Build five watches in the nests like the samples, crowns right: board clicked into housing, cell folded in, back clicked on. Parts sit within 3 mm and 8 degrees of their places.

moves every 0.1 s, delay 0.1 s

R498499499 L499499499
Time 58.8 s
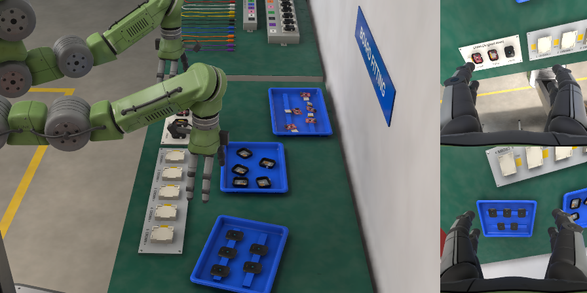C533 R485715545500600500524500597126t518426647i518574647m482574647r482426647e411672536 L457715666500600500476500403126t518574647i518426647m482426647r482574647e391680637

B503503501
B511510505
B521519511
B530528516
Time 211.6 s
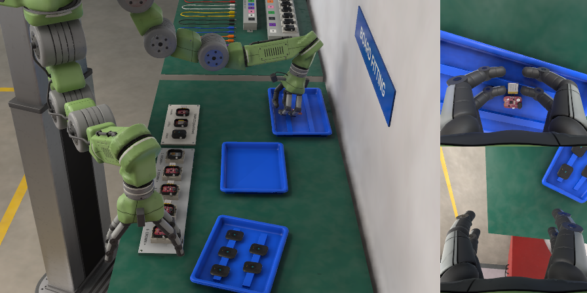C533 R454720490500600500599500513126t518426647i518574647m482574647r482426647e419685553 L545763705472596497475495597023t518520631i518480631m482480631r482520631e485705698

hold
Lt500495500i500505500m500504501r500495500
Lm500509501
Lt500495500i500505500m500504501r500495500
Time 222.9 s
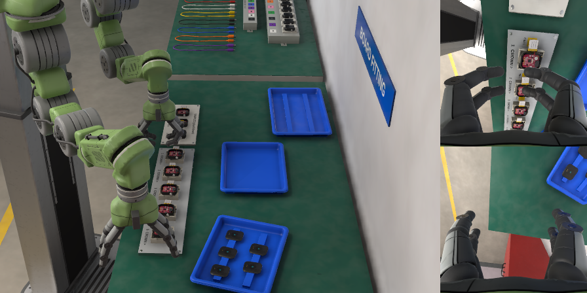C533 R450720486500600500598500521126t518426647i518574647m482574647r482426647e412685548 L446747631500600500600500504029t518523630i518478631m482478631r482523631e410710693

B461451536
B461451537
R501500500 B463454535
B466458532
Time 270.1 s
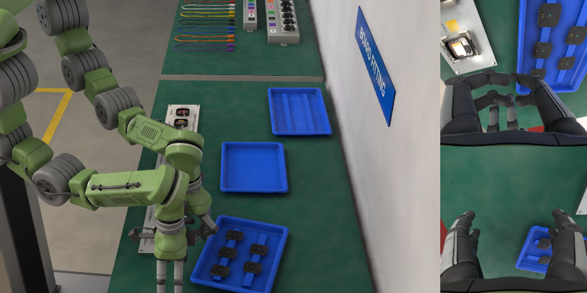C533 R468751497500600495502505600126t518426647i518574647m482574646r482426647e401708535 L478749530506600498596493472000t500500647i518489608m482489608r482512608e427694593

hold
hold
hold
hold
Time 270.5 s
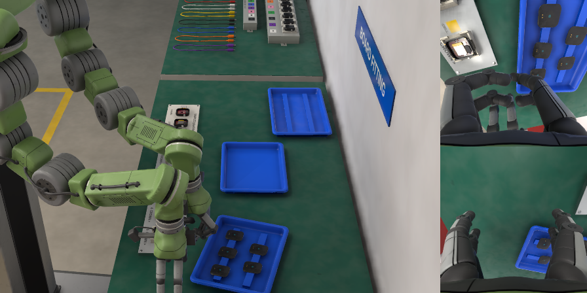C533 R467750497500600495502505600126t518426647i518574647m482574646r482426647e401708535 L478748530507600498596493472000t500500647i518489608m482489608r482512608e427695593

hold
hold
hold
hold
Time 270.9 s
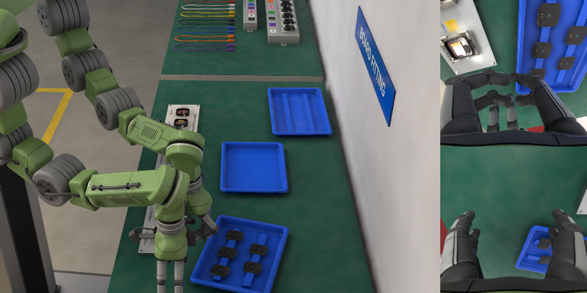C533 R468750497500600495502505600126t518426647i518574647m482574646r482426647e401708535 L478748530506600498596493472000t500500647i518489608m482489608r482512608e427695593

hold
hold
hold
R501499503500495500500t500505500i500496500m500495500r500504500 L500499509500498500500
R504499506500488500500t500510500i500490500m500489500r500510500 L500498518500496500500
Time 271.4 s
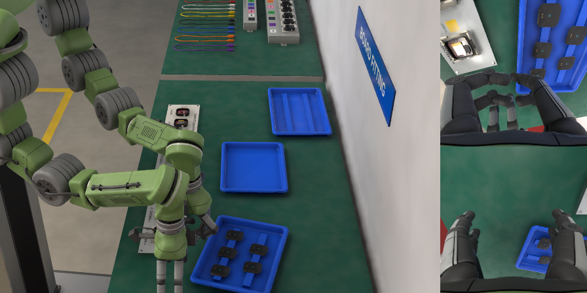C533 R467750497500600495502505600126t518426647i518574647m482574646r482426647e401708535 L478748530507600498596493472000t500500647i518489608m482489608r482512608e427695593

R508499510500480500500t500512500i500489500m500488500r500511500 L501498529500493500500
R511499514501473500500t500510500i500489500m500488500r500511500 L502498540500491501500
R514499516501466500500t500507500i500489500m500488500r500511500 L502498550500489501500
R516500517500461500500t500505500i500489500m500488500r500511500 L503498556501487501500
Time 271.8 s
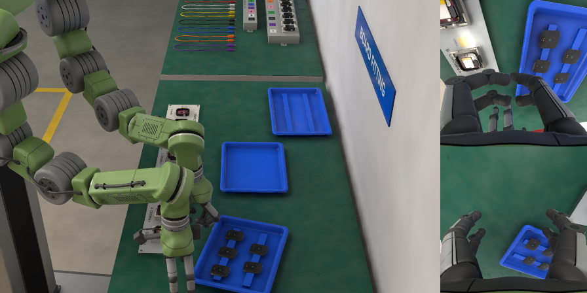C533 R471751501501600496474504596107t518439647i518562647m482561647r482438647e403707535 L479748542506600498598493481000t500500647i518489608m482489608r482512608e425701601

R516500518500459500500t500505500i500489500m500488500r500511500 L504498559501486501500
R516500519501459500500t500506500i500489500m500488497r500511500 L504497559501486501500
R517499519501459500500t500507499i500489495m500488492r500511495 L503497559501486501500
R517499518500459500500t500508500i500489491m500487487r500511491 L503498558501486501500
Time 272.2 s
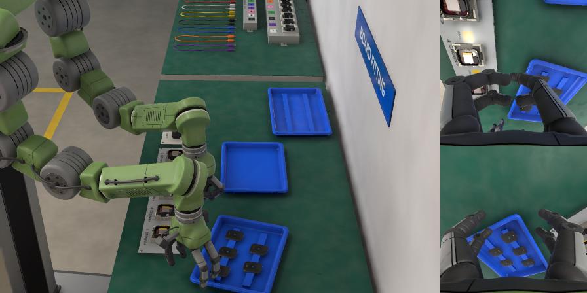C533 R478751508502600498423503564087t518446647i518548647m482546646r482452647e406705537 L480747567506600499600494501000t500500647i518489608m482489608r482512608e421707616

R516500518500460500500t500509498i500488485m500488487r500512485 L503498559501486502500
R516500518500460500500t500509495i500489488m500496493r500511488 L503498559501486502500
R517499518500459500500t500509491i500496493m500497496r500504493 L504498559501486501500
R517499518500459500500t500509488i500497497m500498498r500503497 L504498559501486501500
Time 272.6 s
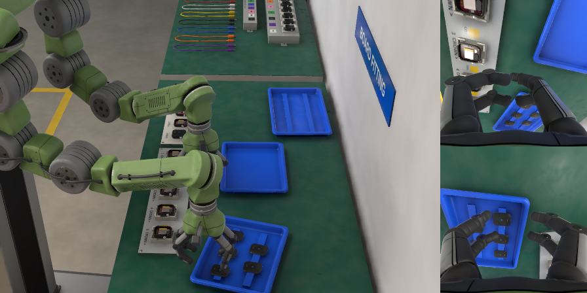C533 R486751516502600500400502507059t518457645i518532633m482531632r482468633e412701538 L481746592504600500597496522000t500500647i518489608m482489608r482512608e416710629

R517500519500459500500t500511491i500501500m500500499r500499500 L503498559501486501500
R516500518500459500500t500512498i500487495m500488495r500513495 L503498559501486501500
R516500517500460500500t500497503i500498500m500499500r500502500 L503498559500485501500
R515500517500461500500t500498498 L504498559500486501500
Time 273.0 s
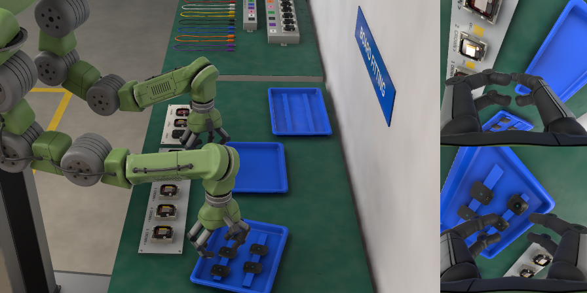C533 R494751524501600501416501446042t518470634i518529630m482528630r482471630e418697539 L483745617503600500591497542000t500500647i518489608m482489608r482512608e412710638

R513500515500466500500t500499495i500505502r500495502 L504498558501486501500
R511501513499472500500t500504495i500501500m500501500r500499500 L503497558501486501500
R508507509499479500500t500510496i500484493m500484493r500516493 L503498558501486501500
R505512506500485499500t500499500i500501500m500501500r500499500 L503498558501486501500
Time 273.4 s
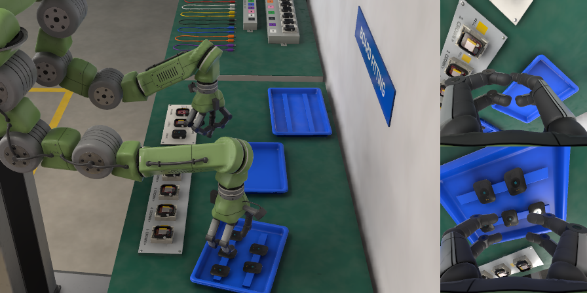C533 R500752531499600500453500411043t518470631i518528631m482528630r482472631e424694542 L484744643502600500579499561000t500500647i518489608m482489608r482512608e411709645

R502512503t500499500 L503497558500486500500
R500509501500498499500 L503497558500486500500
R499505500 L503497554501487500500
L502497549501489500500
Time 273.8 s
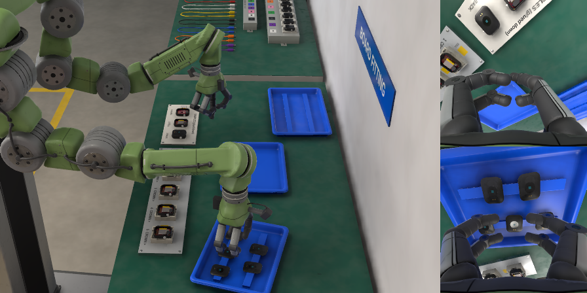C533 R502757533500600500466500406040t518471631i518528630m482528630r482472630e425695542 L486743668501600499565500576000t500500647i518489608m482489608r482512608e414707653

L501498541501490500500
L501498531500492500500
L501499520500495500500
L500498512501497500500
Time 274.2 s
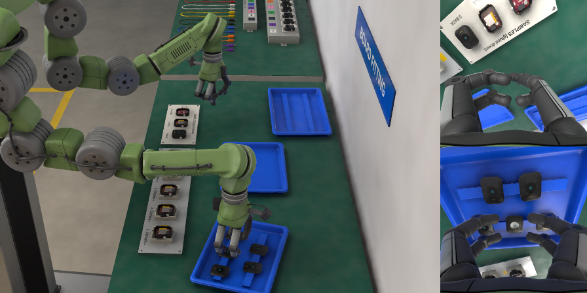C533 R502758533500600500466500406042t518471630i518529631m482529630r482471631e425695542 L486743687500600499553501585000t500500647i518489608m482489608r482512608e419705660

L499499505
hold
hold
hold
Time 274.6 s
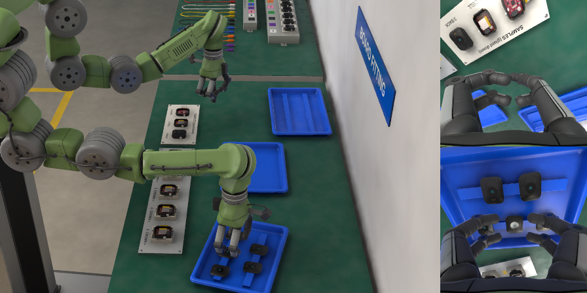C533 R502758533500600500466500406042t518471630i518529631m482529630r482471631e425695542 L487742690500600500550500587000t500500647i518489608m482489608r482512608e420705661

hold
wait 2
R499500498 L499498498
hold
hold
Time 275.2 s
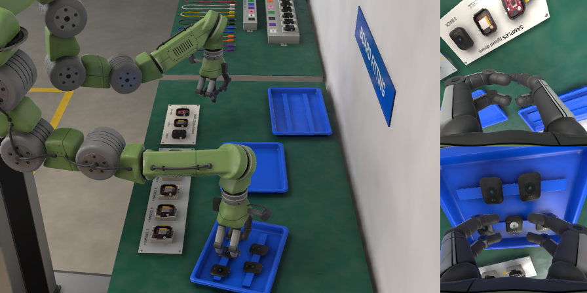C533 R502758532500600500466500406042t518471630i518529631m482529630r482471631e425695542 L487742690500600500550500586000t500500647i518489608m482489608r482512608e420705661

hold
R500505499
R500511499
R499514499
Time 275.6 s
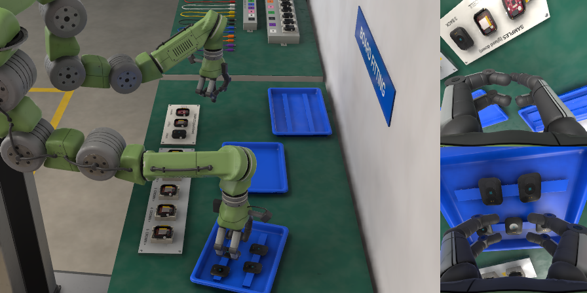C533 R502760532500600500466500406042t518471630i518529631m482529630r482471631e425696542 L487742690500600500550500586000t500500647i518489608m482489608r482512608e420705661

R499513499501500500500
R499511499
R499507499
R499504500
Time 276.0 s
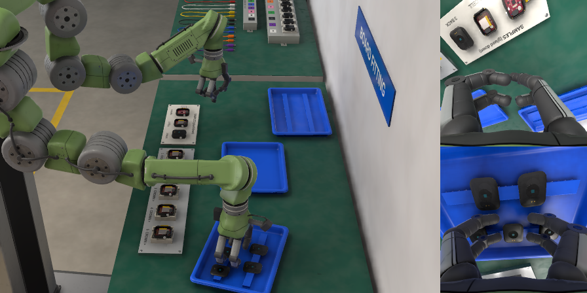C533 R502765532500600501466500406042t518471630i518529631m482529630r482471630e425698542 L487742690500600500550500586000t500500647i518489608m482489608r482512608e420705661

hold
Rm500500501
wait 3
Rt500503500i500497500m500498501r500502501
Rt500505500i500495500m500496501r500504501
hold
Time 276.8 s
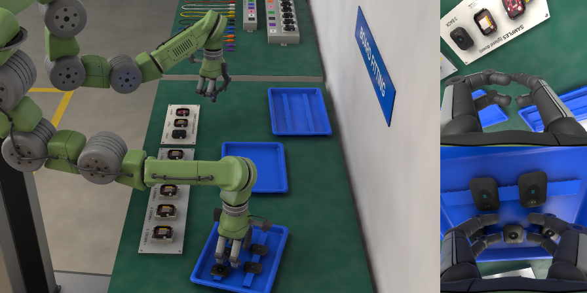C533 R502765532500600500466500406041t518472630i518529631m482529630r482471630e426698542 L487742690500600500550500586000t500500647i518489608m482489608r482512608e420705661

Rt500503500i500495500m500495500r500505500
Rt500502500i500496500m500495500r500505500
Rm500495500r500505500
Rt500502500
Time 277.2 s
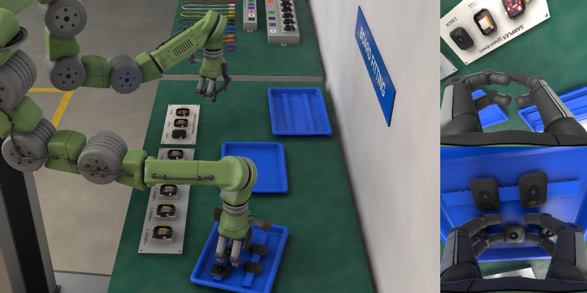C533 R502765532500600500466500406030t518476630i518523630m482525630r482475630e426698542 L487742690500600500550500586000t500500647i518489608m482489608r482512608e420705661

Rt500499500i500498500m500499500r500501500
Rt500501499i500495498m500496498r500505498
Rt500503498i500492497m500492497r500508497
Ri500493497r500509497
hold
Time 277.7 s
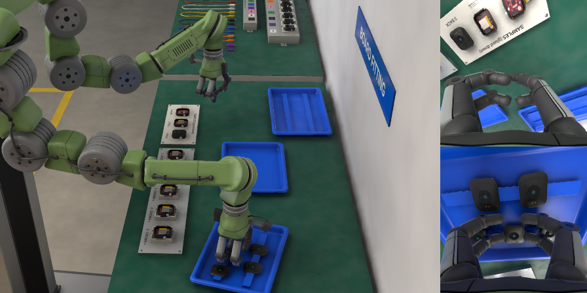C533 R502765532500600501466501406023t518478630i518517629m482524630r482477630e426698542 L487742690500600500550500586000t500500647i518489608m482489608r482512608e420705661

R498500500
R498494499
R498486500t500499502i500508503m500497500r500502500
R499475501m500496500r500502500
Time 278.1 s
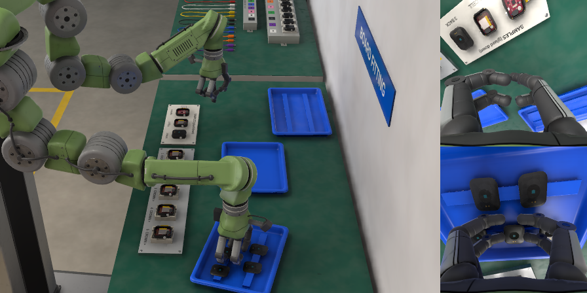C533 R502765532500600501466500406017t518480629i518513627m482524630r482477630e425698542 L487742690500600500550500586000t500500647i518489608m482489608r482512608e420705661

R498469503500499500500m500496500
R494474511m500496500r500503500
R490483521500498501500m500496499
R485491533500497501500m500495499r500504499
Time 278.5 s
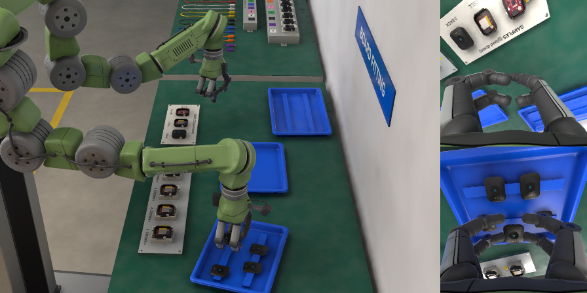C533 R501754534500600501467501406025t518479630i518521630m482523631r482477631e424694543 L487742690500600500550500586000t500500647i518489608m482489608r482512608e420705661

R480496543500496500500r500505498
R477499549500495500500
R477499552500495500500m500495498r500506498
R477499552500495501500
